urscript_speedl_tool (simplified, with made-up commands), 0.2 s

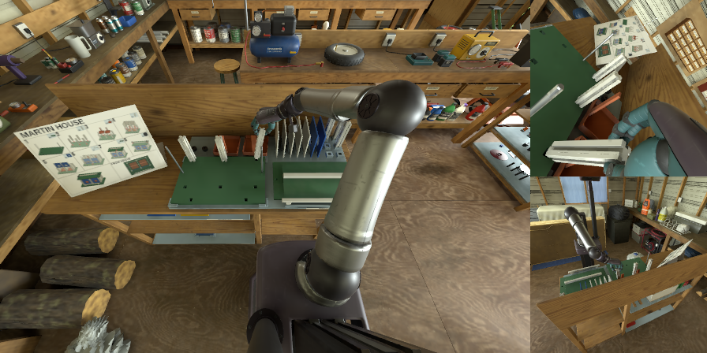R -16 538 599, -20 95 23, -98 -21 1, 20, tips 15 28 124, 24 63 125, 7 64 125, -10 44 56, -21 40 55. Base. Head 0 56. Camera 723, 0 83 56, 100 0 0

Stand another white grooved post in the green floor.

speedl(in_tool([0.003, 0.001, 0.014, 0.04, 0.02, 0.14]), a=5)
rq_move(242)
set_thumb([0.000, 0.000, 0.000])
set_index([0.000, 0.000, 0.000])
set_middle([0.000, 0.000, 0.000])
set_ring([0.000, 0.000, 0.000])
set_little([0.000, 0.000, 0.000])
set_base([0.000, 0.000, 0.00])
set_head([0.00, 0.00])
